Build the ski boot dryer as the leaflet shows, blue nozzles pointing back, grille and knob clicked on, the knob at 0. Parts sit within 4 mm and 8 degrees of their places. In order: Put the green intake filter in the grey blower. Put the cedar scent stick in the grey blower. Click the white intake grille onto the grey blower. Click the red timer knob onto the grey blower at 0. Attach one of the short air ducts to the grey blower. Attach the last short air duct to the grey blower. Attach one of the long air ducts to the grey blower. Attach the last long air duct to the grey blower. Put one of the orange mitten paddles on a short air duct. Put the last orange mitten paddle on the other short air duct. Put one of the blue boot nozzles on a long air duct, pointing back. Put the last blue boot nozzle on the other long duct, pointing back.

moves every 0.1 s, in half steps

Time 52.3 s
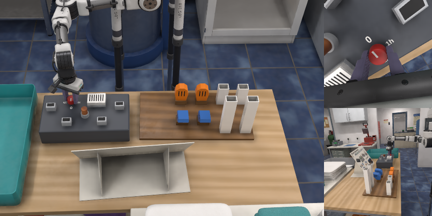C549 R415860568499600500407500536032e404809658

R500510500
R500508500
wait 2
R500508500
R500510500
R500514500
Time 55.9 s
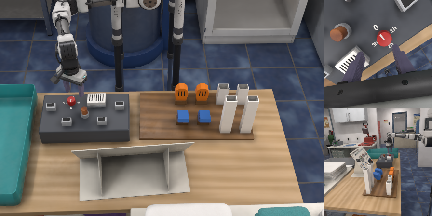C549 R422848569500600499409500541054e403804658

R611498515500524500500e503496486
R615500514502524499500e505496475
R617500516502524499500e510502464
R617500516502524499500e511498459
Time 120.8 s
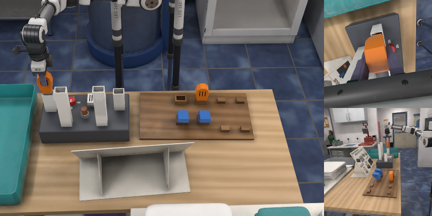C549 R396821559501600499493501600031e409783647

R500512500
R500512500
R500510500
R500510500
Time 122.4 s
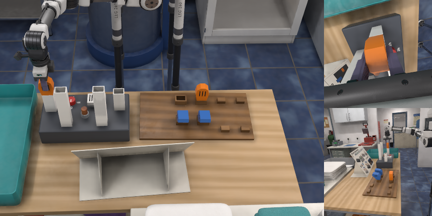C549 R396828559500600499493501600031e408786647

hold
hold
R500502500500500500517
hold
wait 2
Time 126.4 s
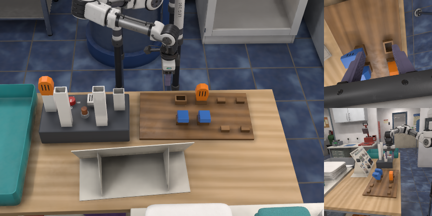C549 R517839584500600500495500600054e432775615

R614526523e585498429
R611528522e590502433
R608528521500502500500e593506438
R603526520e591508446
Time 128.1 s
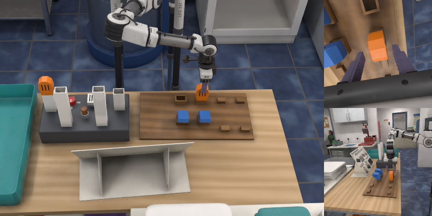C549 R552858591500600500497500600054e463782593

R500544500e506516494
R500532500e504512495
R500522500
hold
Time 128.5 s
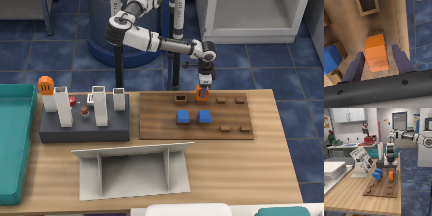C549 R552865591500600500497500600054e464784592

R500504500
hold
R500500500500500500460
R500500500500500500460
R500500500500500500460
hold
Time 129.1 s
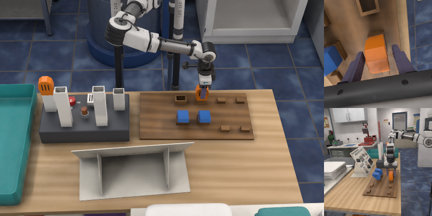C549 R552866591500600499497501600047e465785592

R500500500500500500460
R500500500500500500467
hold
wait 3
R500478500
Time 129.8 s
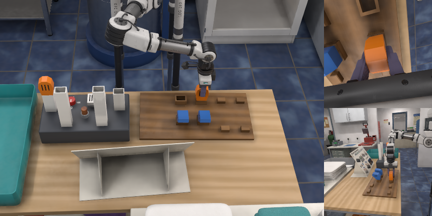C549 R552865591500600499497501600031e464785592

R500452500
R496430498e487464513
R491422497e485458517
R479432494e477466520
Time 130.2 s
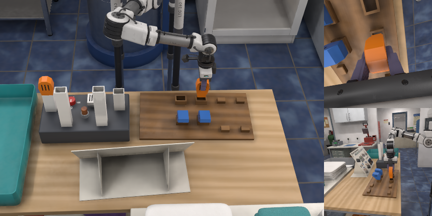C549 R552853591501600499497501600031e462779595

R464448490e465474523
R439458481
R415456473
R402456469500498500500e415490552
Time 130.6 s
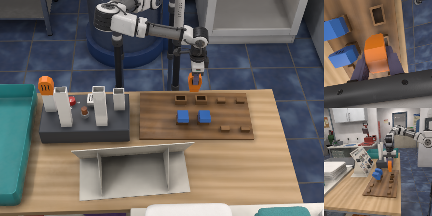C549 R540843587501600499497501600031e451775601

R401454470e418490557
R401454470e426490559
R401456470e432494560
R400456469e439496560
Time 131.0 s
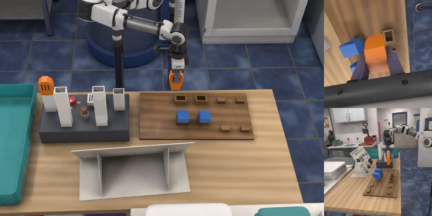C549 R520834581501600499496501600031e435773613

R400456469500498500500e445498558
R401454470e451498557
R401454470e456500553
R401456470e464498551
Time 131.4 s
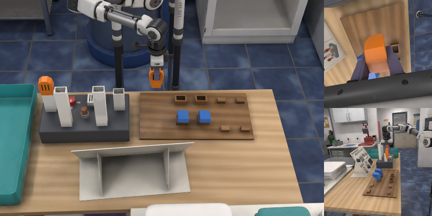C549 R500825575501600499495501600031e424773625

R401456470501498502500e470500544
R400458469e473500542
R400462469e477502537
R403472471e481504532
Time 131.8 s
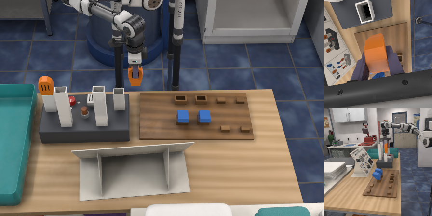C549 R480816568501600500494500600031e418773634

R413482474500498500500e483508526
R439496481
R466504489
R487510494
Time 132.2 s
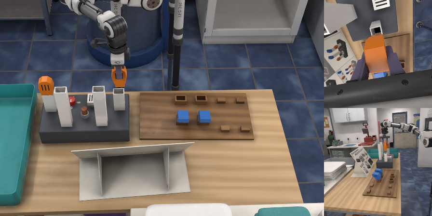C549 R467814564502600500493500600031e416775637

R493512497
R494516499
R497518499
R499514498
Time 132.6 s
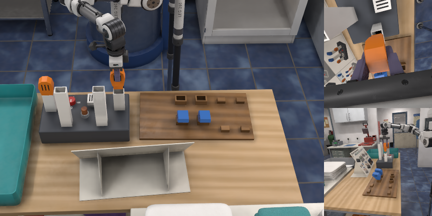C549 R465817564501600500493500600031e415777637

R500506500
hold
hold
R500502500
R500506500
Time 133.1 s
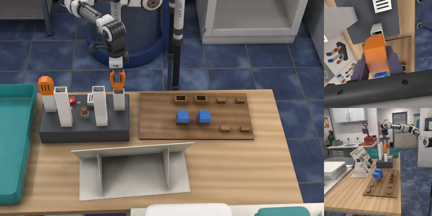C549 R465818564501600500493501600031e415777637

R500510500
R500510500
R500512500498500501500
R500512500
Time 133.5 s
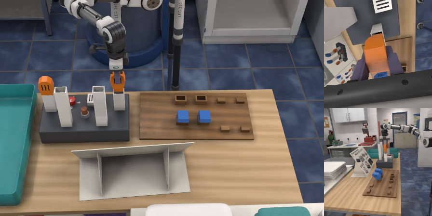C549 R465820564501600499493501600031e414779637

R500512500500498500500e499498503
R500510500e499496503
R500510500500500500500e498502501
R501510502
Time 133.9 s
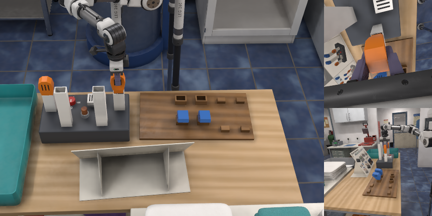C549 R465823564501600499492501600031e414779638

R500512500
R500512500
R500512500
R500510500
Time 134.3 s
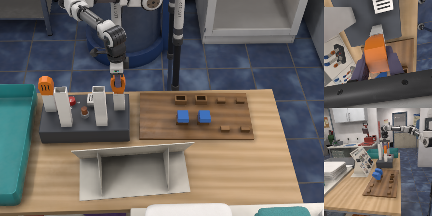C549 R465825564501600499493501600031e414780638

R500510500
R500510500
R500512500
R500512500
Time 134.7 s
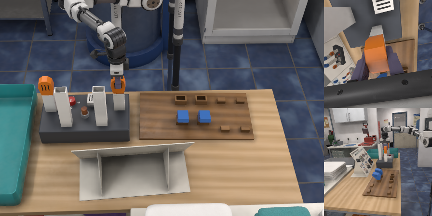C549 R465827564501600499493501600031e413782637

R500510500
hold
hold
R500500500
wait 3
R500500500500500500517
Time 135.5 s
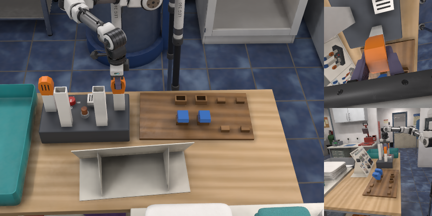C549 R465828564501600499493501600031e413782638

hold
hold
hold
hold
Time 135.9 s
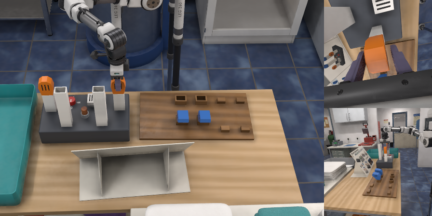C549 R465828564501600499493501600048e413782638

hold
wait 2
R500480500
R500456500
R502428499e512464499
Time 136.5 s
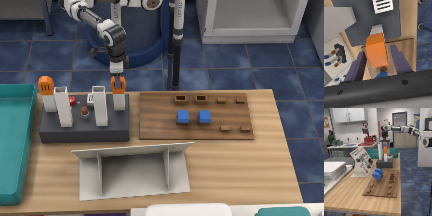C549 R465823564501600499493501600048e414781637

R504418499500502500500e515458497
R507434500500506500500e514464496
R512464499500508500518e511478495
R513488498500510500500
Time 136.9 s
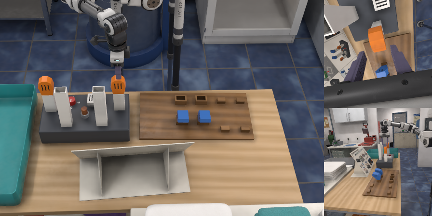C549 R467811564501600499497501600048e416774637

R522496497500516500500
R548508497500534500500
R574522496500552500500e527478468
R589542493500562500500e534478461
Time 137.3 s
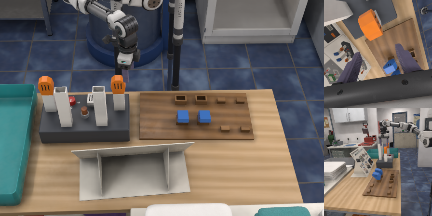C549 R478814563500600499524501597066e420771633

R592554494500566500500e532502450
R592564494502566499500e530526441
R592566494502566499500
R593570495500566500500
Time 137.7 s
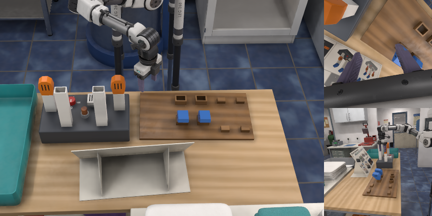C549 R497827562500600500565500576066e427773622

R593568495498568501500
R593568495499568498500e554502444
R592568494499566498500e558502447
R592568494499564498500e563508446
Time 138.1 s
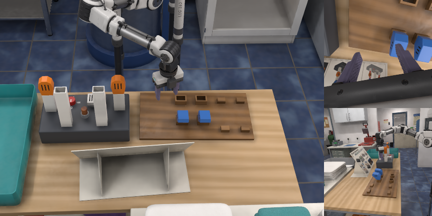C549 R516841561499600500592501539066e438773610

R588566494499562498500e564516448
R572558495499552498500e553516457
R554550498499540498500e541516468
R535538498499526498500e527514479
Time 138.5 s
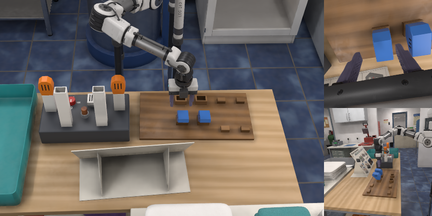C549 R529852560500600500600500506066e449776601

R521530498500514500500
R509516499500506500500
hold
hold
hold
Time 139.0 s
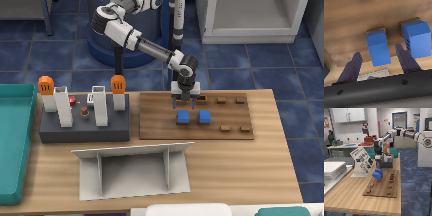C549 R531855560500600500600500502066e452778599

hold
R498512501
R499526503502498499500
R499544503502496499500
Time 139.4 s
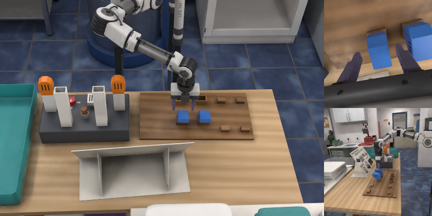C549 R531859560500600500600500502066e451780599

R500552500
R500552500e504520492
R500544500
R500534500
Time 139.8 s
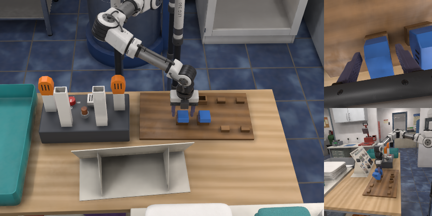C549 R531868560500600500600500503066e452784598

R500524500
R500512500
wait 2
R500500500500500500460
R500500500500500500460
R500500500500500500460
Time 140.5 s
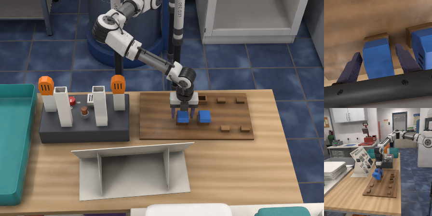C549 R531871560500600500600500503066e452786597

hold
hold
R500500500500500500460
R500500500500500500490
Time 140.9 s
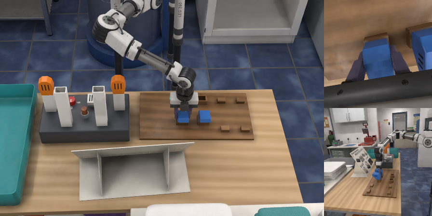C549 R531871560500600500600500503043e452786597

R500500500500500500490
R500500500500500500490
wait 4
R500478500
R500452500
R497428499e494460513
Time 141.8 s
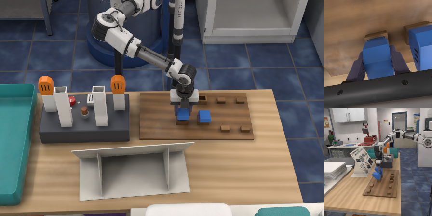C549 R531865560500600500600500503043e452784598

R489418498e491454518
R471418496e479454526
R451426492
R432430488500500500500e450488536
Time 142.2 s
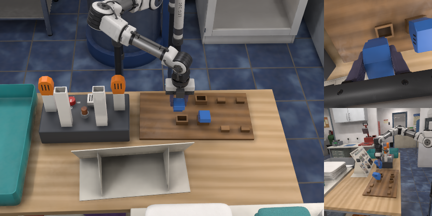C549 R524849559500600500600500504043e448776603

R421430486e442502539
R412428484e444498542
R412428484e454484543
R414428483e462474544
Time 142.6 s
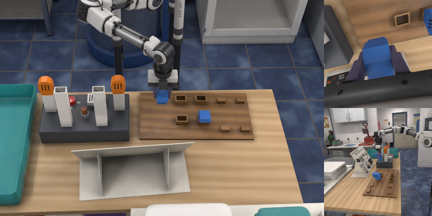C549 R506834556501600500600499504043e436775611

R415430485501498502500
R413430486
R413430486
R413428486e478476539
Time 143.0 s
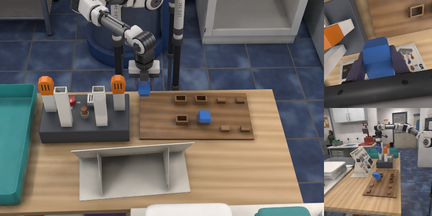C549 R489820553500600500600500505043e430770619

R415428485e485474534
R415428485e488478529
R415430485500498500500e491482523
R412432484e494482521
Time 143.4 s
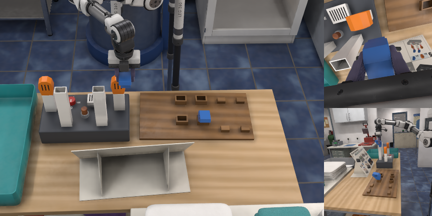C549 R472805550501600500600499506043e427766626

R410436483e497484517
R402454483e496492512
R397472482e494498509
R393486480e493504504
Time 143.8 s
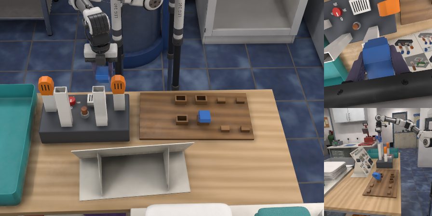C549 R452796546501600500600499506043e426764628

R391490481501498502500e496506501
R390494482e498508497
R390494482e503508491
R390496480e509510482
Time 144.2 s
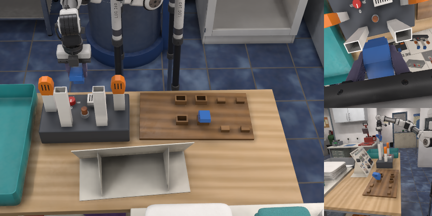C549 R429795542501600500600499507043e426766627

R396498481498498501500e513508477
R425504485
R456508491
R481512496
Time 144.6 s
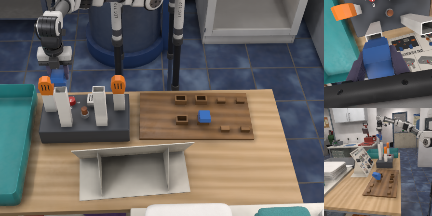C549 R416795539501600500600499508043e428768624

R489516498
R493518497
R496518498
R497512499
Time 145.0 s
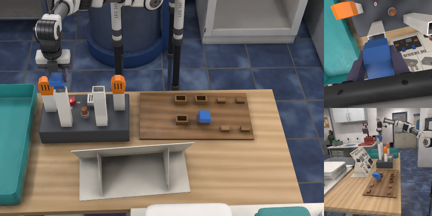C549 R414799539500600500600500508043e427769624

hold
R500500500
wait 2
R500502500
R500506500
R500510500
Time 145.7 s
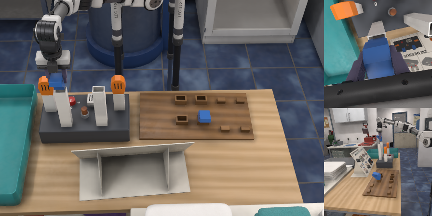C549 R414800539500600500600500508043e426770624

R500512500
R500510500
R501510502
R501510502
